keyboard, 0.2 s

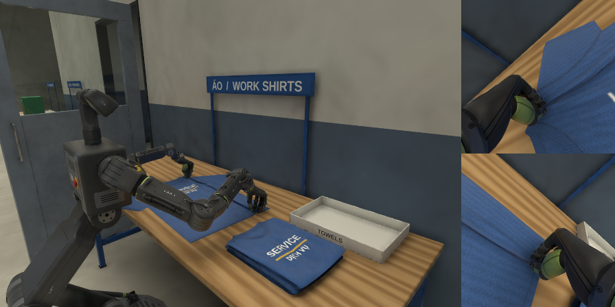R 101 604 1208, 0 100 1, 77 0 64, 2, tips 15 29 124, 21 46 124, 5 46 124, -12 46 122, -28 49 109. L -283 604 1681, 1 100 0, -76 1 -65, 0, tips 16 -30 124, 21 -45 124, 5 -45 124, -12 -47 122, -28 -49 109. Base. Camera 619, -1 26 96, 100 3 0

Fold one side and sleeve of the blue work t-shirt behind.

R> x2 thumb 0 2 -1 L> thumb 0 -1 -1
